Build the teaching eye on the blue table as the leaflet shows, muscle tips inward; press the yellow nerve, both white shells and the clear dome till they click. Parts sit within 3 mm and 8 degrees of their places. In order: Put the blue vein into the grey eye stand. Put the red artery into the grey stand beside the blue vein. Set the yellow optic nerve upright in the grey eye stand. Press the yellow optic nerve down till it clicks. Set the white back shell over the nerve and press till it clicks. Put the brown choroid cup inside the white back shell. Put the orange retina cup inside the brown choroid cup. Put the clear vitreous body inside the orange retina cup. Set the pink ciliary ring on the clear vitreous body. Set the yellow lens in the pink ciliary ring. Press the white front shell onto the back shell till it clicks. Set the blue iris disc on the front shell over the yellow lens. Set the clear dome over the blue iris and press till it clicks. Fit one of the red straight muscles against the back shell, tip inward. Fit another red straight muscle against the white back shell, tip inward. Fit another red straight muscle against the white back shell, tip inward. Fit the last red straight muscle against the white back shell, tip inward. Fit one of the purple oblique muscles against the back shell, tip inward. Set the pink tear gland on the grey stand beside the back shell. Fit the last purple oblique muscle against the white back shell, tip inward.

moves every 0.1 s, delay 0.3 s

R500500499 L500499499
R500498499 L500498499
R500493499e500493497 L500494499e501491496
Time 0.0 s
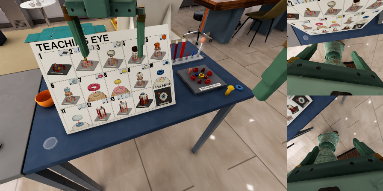C548 R560539278500600499600500496110e624513260 L486541313501600500600499498110e419496285

R500488498e500486494 L500488498e502483492
R500483497501500500500e500480492 L500481497501500500500e502478491
R500478498e499476491 L500478498e503476491
R500474499e498473491 L500474499e504474490
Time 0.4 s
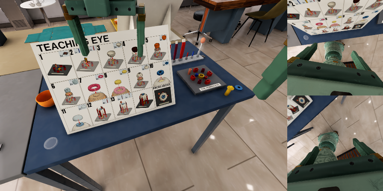C548 R560539279500600499600500496110e624513260 L486541314501600500600499498110e420497285

R500473499e497473491 L499473499e504474490
R500476500e498475492 L499476499e504477492
R500478500e498477493 L500478499e503479493
R500480500e499479494 L500481500e503480494
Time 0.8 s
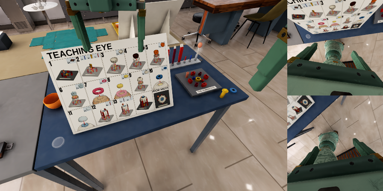C548 R560538283500600500600500496110e623512261 L486539318501600501600499498110e421495286

R500480499e499478494 L500480500e503480494
R500481499e499478494 L500480499e503480495
R500479499e498477494 L500479499e503480495
R500479500e498478494 L500479500e503480495
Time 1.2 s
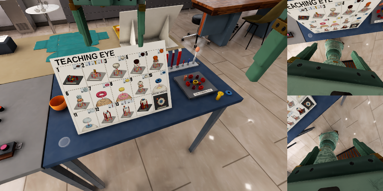C548 R561537287500600500600500496110e623511262 L486539322501600501600499498110e423494286

R500481500e498479495 L500481500e503481496
R500480500e499478495 L500480500e502480496
R500477500e498475495 L500477500e503478495
R500477499e498475495 L499478499e503478495
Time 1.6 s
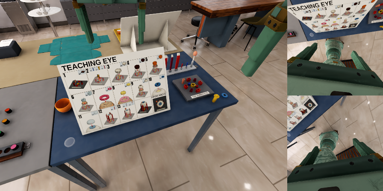C548 R561538290500600500600500496110e622510263 L487539325501600501600499498110e424494288

R500478499e498476495 L500478499e503479496
R500478500e498476495 L500478500e503479496
R500479501e498477496 L500479500e503480497
R500479500e498477496 L500480500e503481497
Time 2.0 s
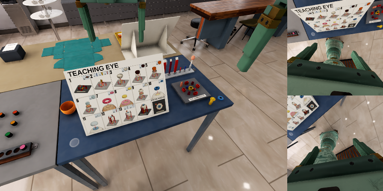C548 R561538294500600500600500496110e621509265 L486540329501600501600499498110e426495289

R500480500e498478496 L500480500e503481497
R500481500e498478496 L500481500e503482498
R500485500e499481497 L500485500e502484499
R500489500e500484498 L500490501499500500500e501487500
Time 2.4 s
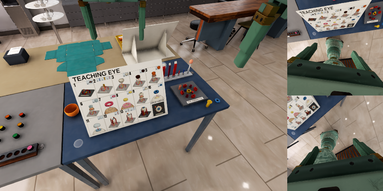C548 R561538297500600500600500496110e621509265 L487540332501600501600499498110e427496291

R500495500 L499495501
hold
hold
R500498500
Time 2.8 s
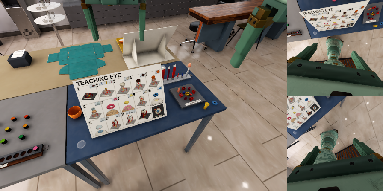C548 R561540299500600500600500496110e621508266 L487542334501600500600499498110e428497292

hold
hold
B501499501
B503498503
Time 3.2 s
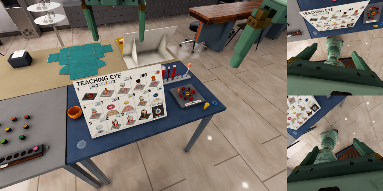C548 R561540300499600500600501496110e621508266 L487542334501600500600499498110e428496292

B506497506
B510495510
B513493513
B515491515
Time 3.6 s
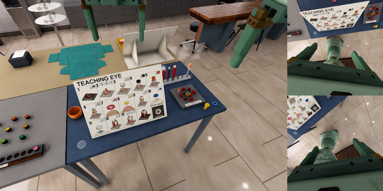C548 R561540300499600500600500496110e621508266 L487542335501600500600499498110e428496292

B518490518
L501499499 B521489520
B523488522
B524487524
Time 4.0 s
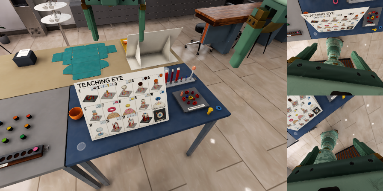C548 R561540300500600500600500496110e621508264 L487542334501600500600499498110e428496292

B525486526
B527485527
B528485528
B529485529
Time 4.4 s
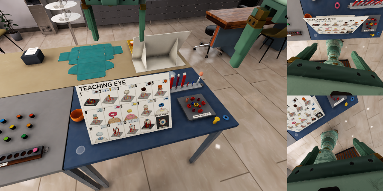C548 R561540300500600500600500496110e620508263 L487542334501600500600499498110e428496292

B530485529
B530485529
B529485528
B527485527
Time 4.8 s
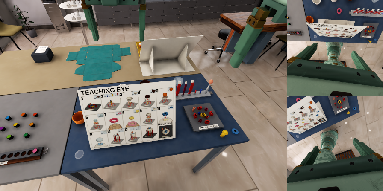C548 R561540300499600500600501496110e620508263 L487542334501600500600499498110e428496291

B526485526
B525486526
B524488524
B522489521
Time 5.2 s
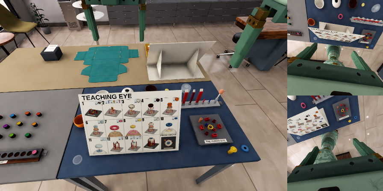C548 R561540300499600500600501496110e620508263 L487542334501600500600499498110e428496291

B519490518
B516491516
B513492514
B511494511
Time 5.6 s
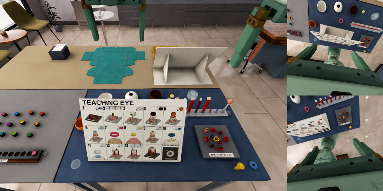C548 R561540300500600500600500496110e621508264 L487542334501600500600499498110e428496291

B508495508
B505497505
hold
hold
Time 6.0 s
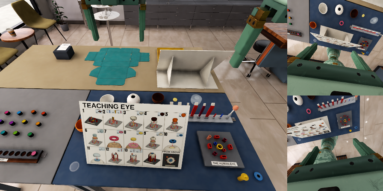C548 R561540300499600500600501496110e620508265 L487542334501600500600499498110e428496292

hold
hold
hold
R507509506500502500460
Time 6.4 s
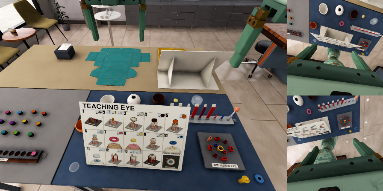C548 R561540300499600500600501496110e621508266 L487542334501600500600499498110e428496292

R515519513500504500460
R521530519500509500460
R524538522500514500500
R525543523500519500460
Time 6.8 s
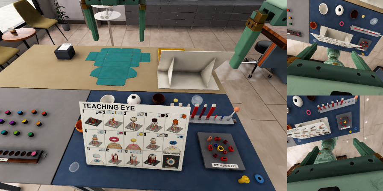C548 R563543301500600500600500494110e622509266 L487542334501600500600499498110e428496292

R525544523501522500460
R525544523501524499460
R525544522501526499488
R524544522501527500500
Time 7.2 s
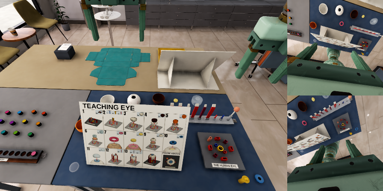C548 R573559311499600499596501472053e626518265 L487542334501600500600499498110e428496292

R524545523501528500500
R524545523501529500500
R524545522501529500500
R524545522501529500500
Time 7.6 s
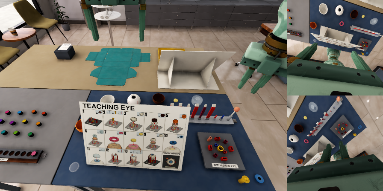C548 R583579320499600499578500438026e629528265 L487542334501600500600499498110e428496292

R524544522501528499500
R523544522501527499500
R523544523501525500500
R522544523501523500500
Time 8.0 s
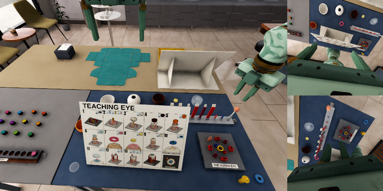C548 R594598330499600499546500411026e629537267 L487542334501600500600499498110e428496292

R522544522501521500500
R521543520501517499500
R519540518501513499500
R512531513502507499500
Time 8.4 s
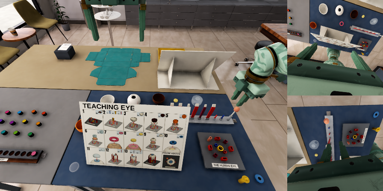C548 R603618339499600499511499401026e625546272 L487542334501600500600499498110e428496292

R505521507
R501511503
R500505501
hold
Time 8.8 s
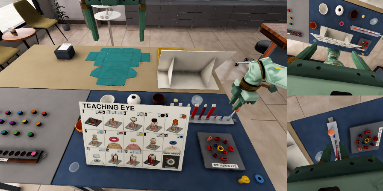C548 R610633346500600499495499400026e618555278 L487542334501600500600499498110e428496292

R500500500
hold
hold
hold
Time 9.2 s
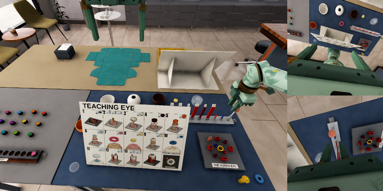C548 R611636346500600500495500400026e617557278 L487542334501600500600499498110e428496292

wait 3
R499509500
R498520500499500500500
R497529500
R496532501
R497529501
R498522500
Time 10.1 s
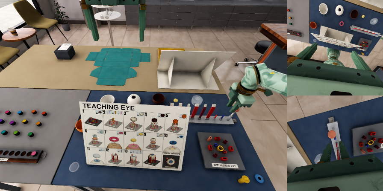C548 R610640347500600500495500400026e615559280 L487542334501600500600499498110e428496292

R499515499
R500511499
R500506500
R500503500
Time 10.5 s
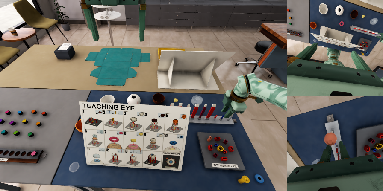C548 R609652347500600499495499400026e609566282 L487542334501600500600499498110e428496292

hold
R500500500
hold
hold
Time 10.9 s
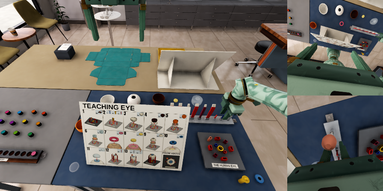C548 R609656347500600499495499400026e607568283 L487542334501600500600499498110e428496292

R500499499500500500474
hold
hold
R500500500
R500498500
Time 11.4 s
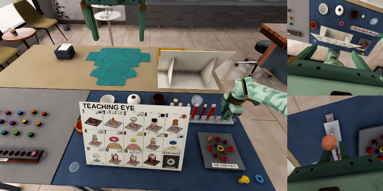C548 R609656347500600499495499400014e607568283 L487542334501600500600499498110e428496292

R500490500
R499481498
R494477489
R488478478
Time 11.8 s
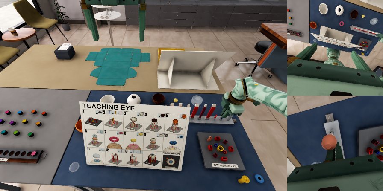C548 R609655347500600499495499400004e607568283 L487542334501600500600499498110e428496292

R481486466500501500500
R476492458
R474498454500501501500
R474500454
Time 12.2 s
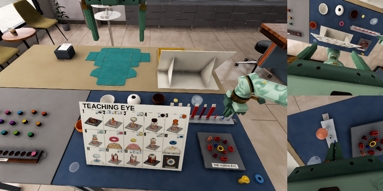C548 R606646341501600500495500400004e616562277 L487542334501600500600499498110e428496292

R475503456
R477506461
R484509474
R492511487
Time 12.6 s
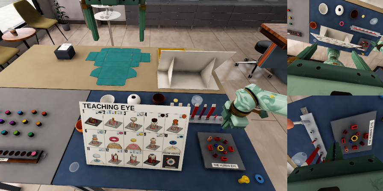C548 R595645322500600501494501400004e626559266 L487542334501600500600499498110e428496292

R496509494
R498505497
hold
hold
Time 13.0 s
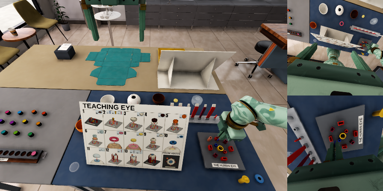C548 R589648313500600500494500400004e628560262 L487542334501600500600499498110e428496292

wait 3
R500500498
R499500496501501501500
R498500495
R498500494501500502500
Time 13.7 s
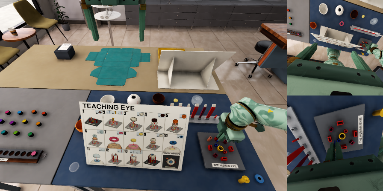C548 R589649312500600500494500400004e628561262 L487542334501600500600499498110e428496292

R498500494
R498500494501500502500
R499501495
R500503497
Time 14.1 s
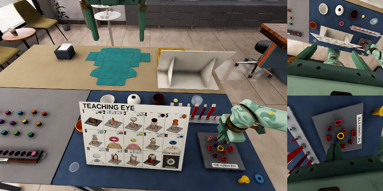C548 R589650310498600501493501400004e629561260 L487542334501600500600499498110e428496292

R500505499
R500506500
R500506500
R500506500
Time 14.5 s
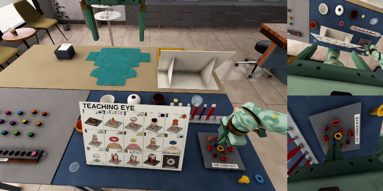C548 R588650309497600502493502400004e630561258 L487542334501600500600499498110e428496292

R500506499
R501505499
R500500500
hold
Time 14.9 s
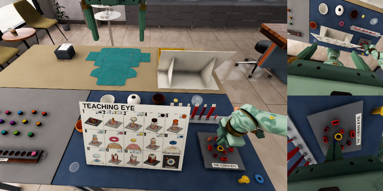C548 R588653309496600502493502400004e629562259 L487542334501600500600499498110e428496292

hold
hold
hold
hold
